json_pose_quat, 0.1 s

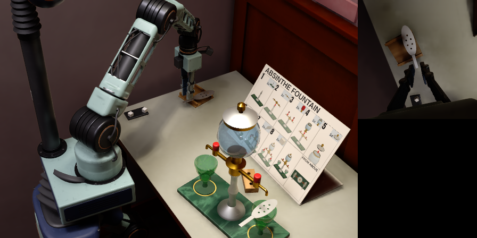R 470 339 66, -1 -1 -100, 13 -99 1, 21. Base. Camera -204 -1088 1222, 32 71 -63, 91 -41 0
{"arm": {"position": [0.470, 0.339, 0.066], "rotation": [0.004, 0.998, 0.064, -0.003], "gripper": 0.021}, "base": [0.000, 0.000, 0.000]}

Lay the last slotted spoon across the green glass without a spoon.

{"arm": {"position": [0.469, 0.344, 0.061], "rotation": [0.001, 0.998, 0.064, -0.001]}}
